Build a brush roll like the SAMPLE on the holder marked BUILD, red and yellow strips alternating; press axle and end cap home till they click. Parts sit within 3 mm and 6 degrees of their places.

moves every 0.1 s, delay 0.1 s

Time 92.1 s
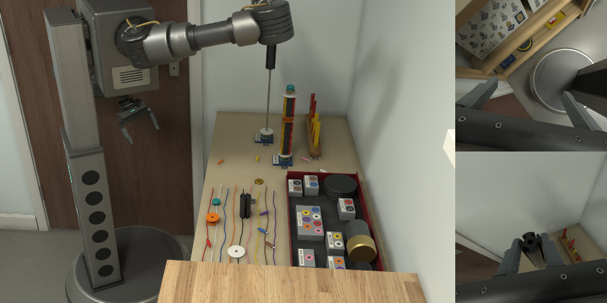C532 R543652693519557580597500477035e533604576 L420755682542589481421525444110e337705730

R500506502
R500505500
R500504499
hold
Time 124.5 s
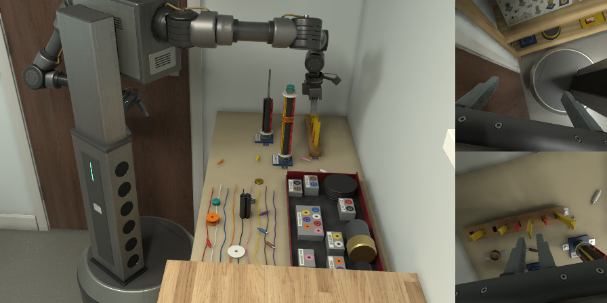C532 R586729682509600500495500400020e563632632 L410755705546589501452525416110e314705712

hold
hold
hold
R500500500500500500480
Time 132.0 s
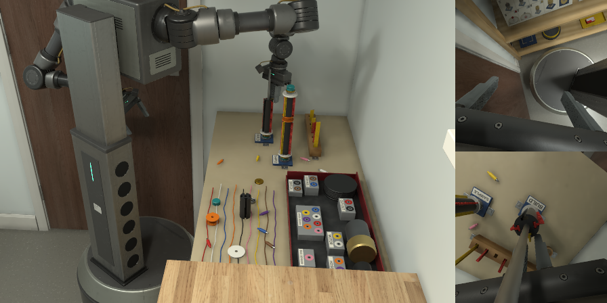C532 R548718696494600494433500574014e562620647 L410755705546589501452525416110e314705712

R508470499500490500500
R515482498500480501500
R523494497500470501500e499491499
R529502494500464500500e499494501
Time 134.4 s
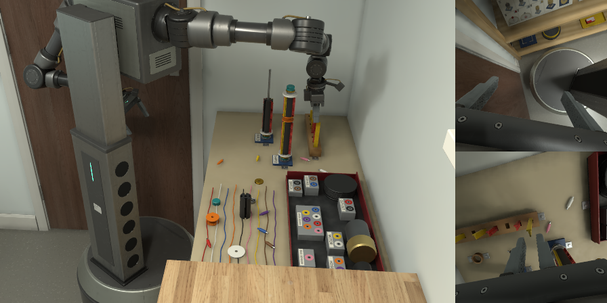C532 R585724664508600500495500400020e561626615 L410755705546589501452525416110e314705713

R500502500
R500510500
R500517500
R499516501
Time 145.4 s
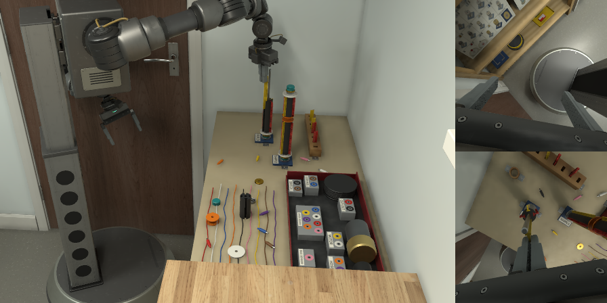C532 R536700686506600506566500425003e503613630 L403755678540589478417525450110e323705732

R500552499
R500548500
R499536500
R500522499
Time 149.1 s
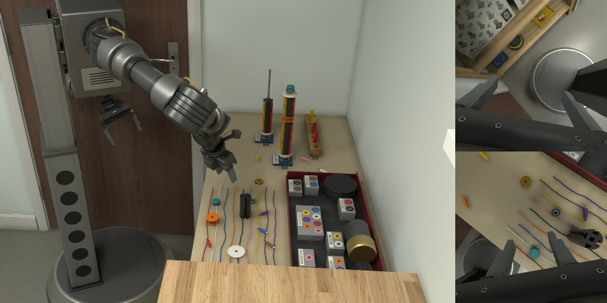C532 R502740584528592529572500431057e476639513 L403755678540589478417525450110e323705732

R482516448503499496500
R482517448504499496500
R485519458
R491524473502499498500
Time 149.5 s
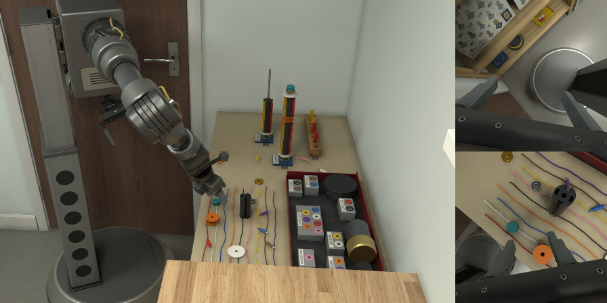C532 R495746566531589533573500431057e462637504 L403755678540589478417525450110e323705732

R496522488
R499512496
R500503500
hold
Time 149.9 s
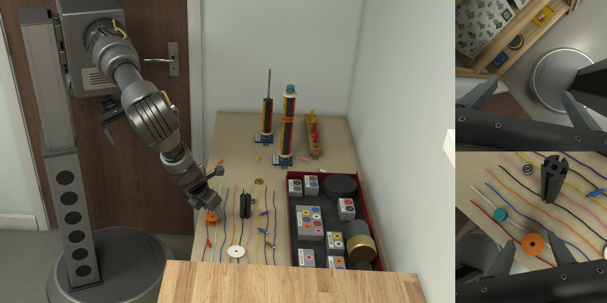C532 R494753561532588534573500432057e461638503 L403755678540589478417525450110e323705732

hold
hold
hold
R501500501
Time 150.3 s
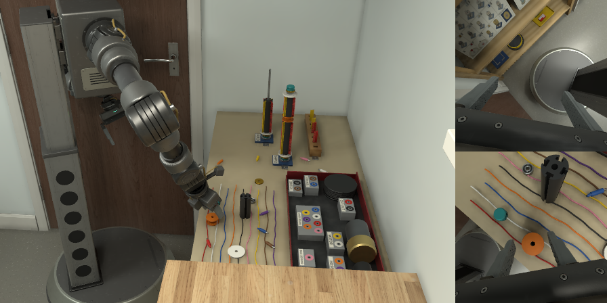C532 R494752561532588534573500432057e461638503 L403755678540589478417525450110e323705732

hold
hold
hold
R500511501e504507503
R501521501
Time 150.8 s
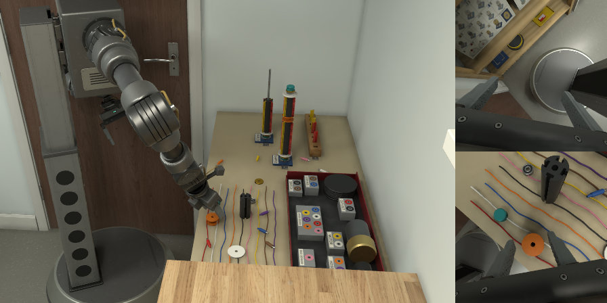C532 R494753561532588534573500432057e462639504 L403755678540589478417525450110e323705732

R499521501
R501511500
R500504500
hold
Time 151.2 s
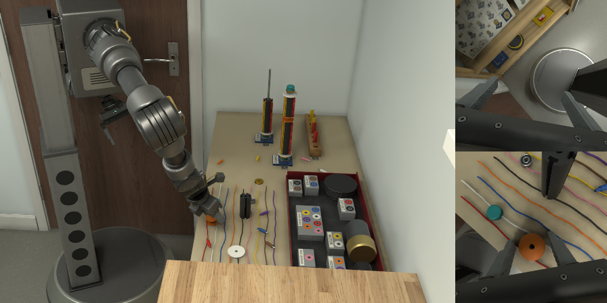C532 R494759561532588534573500432057e464643506 L403755678540589478417525450110e323705732

hold
R500500500500500500477
hold
hold
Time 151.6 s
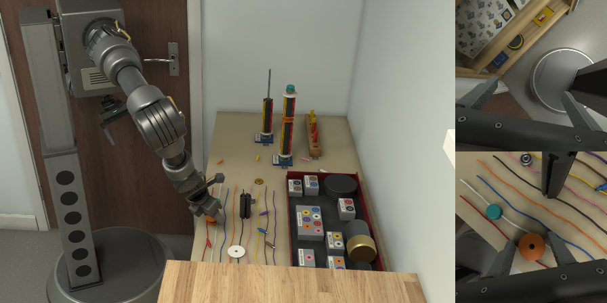C532 R494760562532588534573500432057e464644506 L403755678540589478417525450110e323705732

hold
hold
hold
R500497500
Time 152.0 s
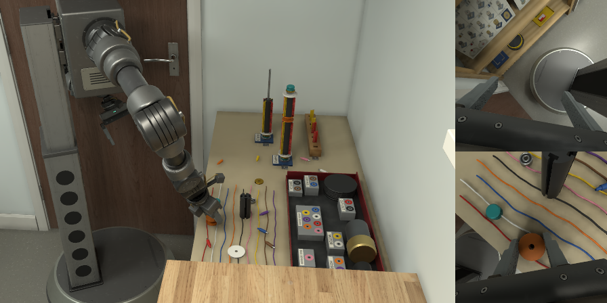C532 R494760562532588534573500432042e464644506 L403755678540589478417525450110e323705732

R500484500
R500472500
R500476500
hold
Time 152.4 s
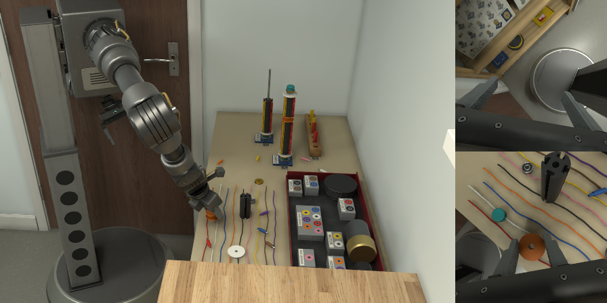C532 R494753561532588534573500432042e461640504 L403755678540589478417525450110e323705732

hold
hold
hold
hold
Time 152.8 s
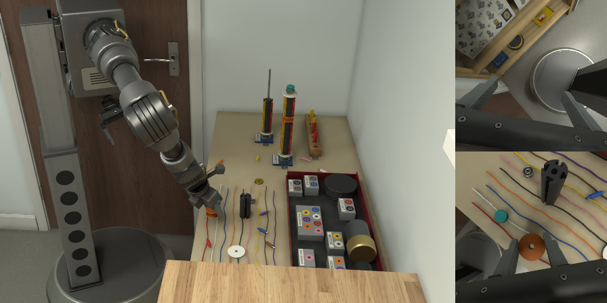C532 R494752562532588534573500432042e460638503 L403755678540589478417525450110e323705732

hold
R498500500
hold
hold
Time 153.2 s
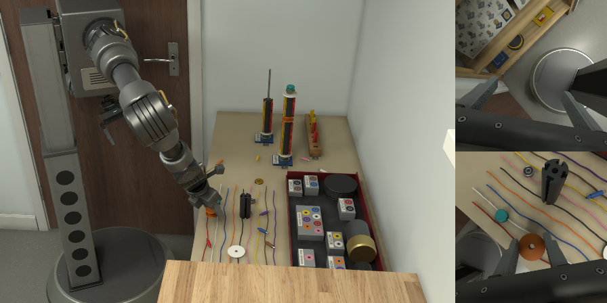C532 R494751562532588534573500432042e460638503 L403755678540589478417525450110e323705732

hold
R506488519
R513477538
R518470551
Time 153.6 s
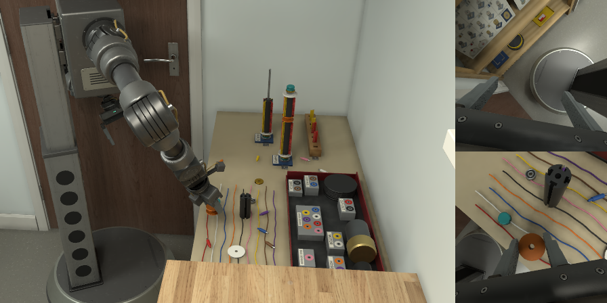C532 R496747568532588534573500432042e461638504 L403755678540589479417525450110e323705732

R518470551
R518470550
R518470550
R517471550
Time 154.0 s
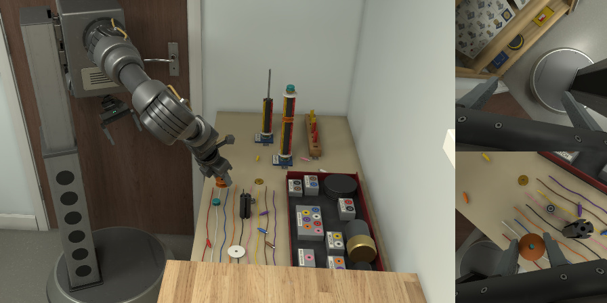C532 R502737586532588534573500432042e469640508 L403755678540589478417525450110e323705732

R517471550
R518471550e546494539
R518470550
R518470550
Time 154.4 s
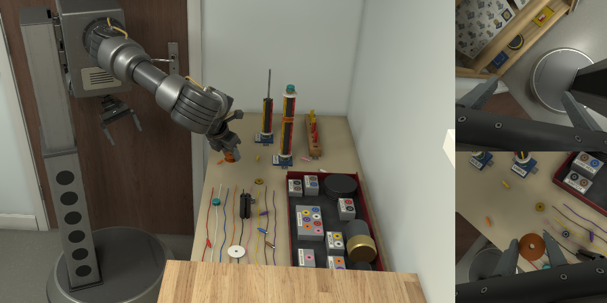C532 R510724608532588534573500432042e489639525 L403755678540589478417525450110e323705732

R517471550
R517471550
R517471550
R517470549e526475553
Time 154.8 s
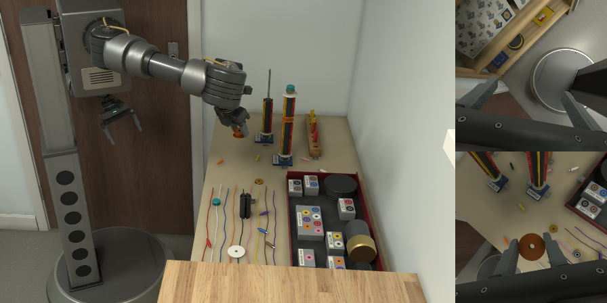C532 R517712628532588534573500432042e504632546 L403755678540589478417525450110e323705732

R516471549e522475552
R516471549e517474551
R517471550
R518470550
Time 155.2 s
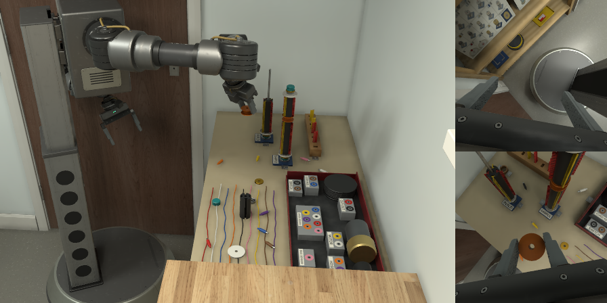C532 R523701648532588534573500432042e511622566 L403755678540589478417525450110e323705732

R517470550
R517470550
R517470549
R517470549
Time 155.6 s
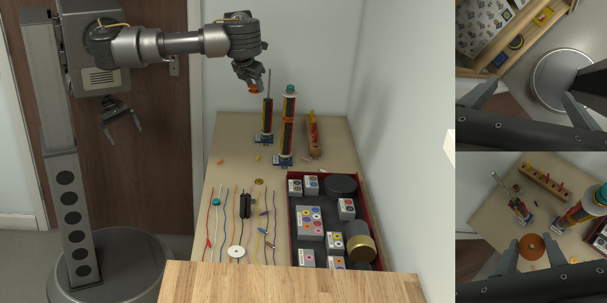C532 R529690665532589534573500432042e513616580 L403755678540589478417525450110e323705732

R516472548
R515481537
R512491525
R509497515
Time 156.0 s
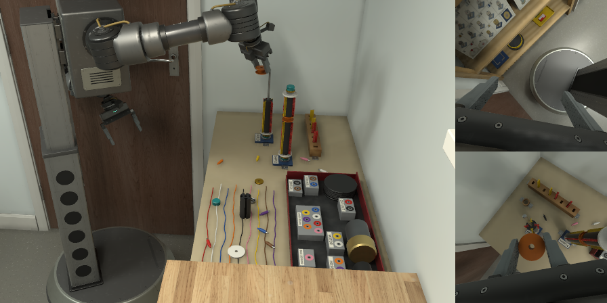C532 R535681682532589534573500432042e512610598 L403755679540589478417525450110e323705732

R507499510
R505500506
R502500504
hold
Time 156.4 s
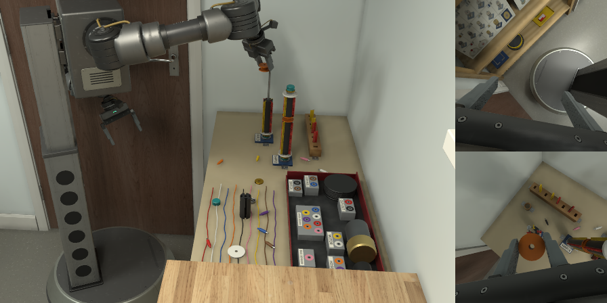C532 R538681686532588534573500432042e511610603 L403755678540589478417525450110e323705732

hold
hold
hold
hold
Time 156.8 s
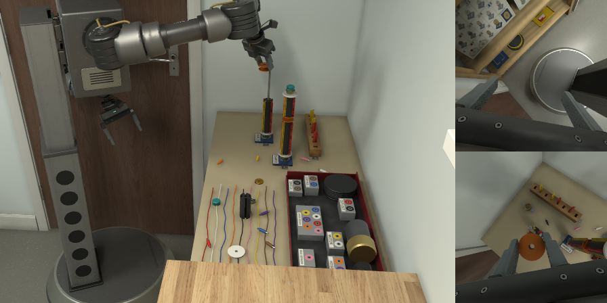C532 R538681686532588534573500432042e511610603 L403755678540589478417525450110e323705732

R510501510
R519502519
R518502518
R509502510
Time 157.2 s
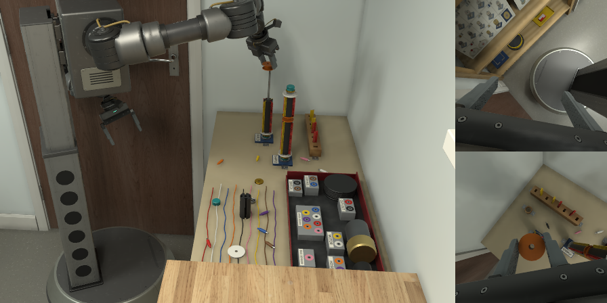C532 R543681692532589534573500432042e510611609 L403755678540589478417525450110e323705732

R503503502
R500504499
R500505499
R500506500
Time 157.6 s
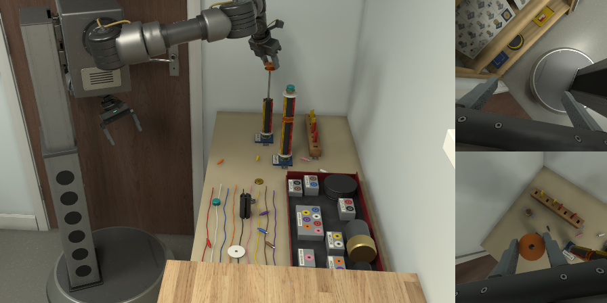C532 R544683692532588534573500432042e510613610 L403755678540589478417525450110e323705732

hold
hold
hold
hold
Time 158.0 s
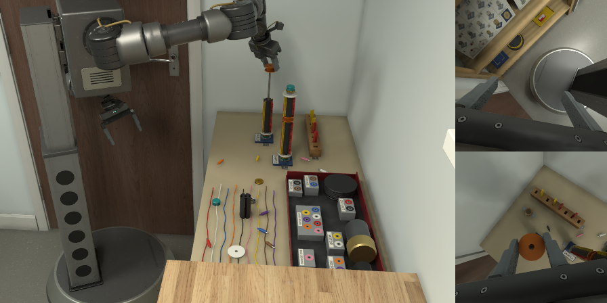C532 R544684692532588534573500432042e510613610 L403755678540589478417525450110e323705732

hold
R500519500
R500538500
R500551500e503531503
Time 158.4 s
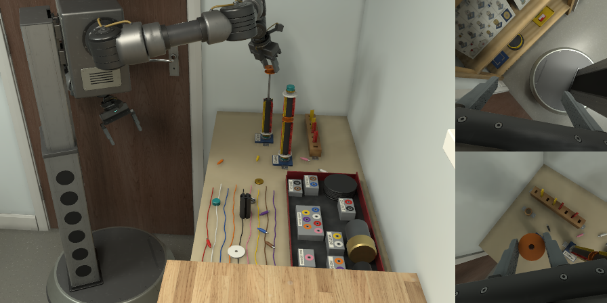C532 R544688692532588534573500432042e510614610 L403755678540589478417525450110e323705732

R501549500e501528503 Le500500500
R500548500
R499544500
R499531500
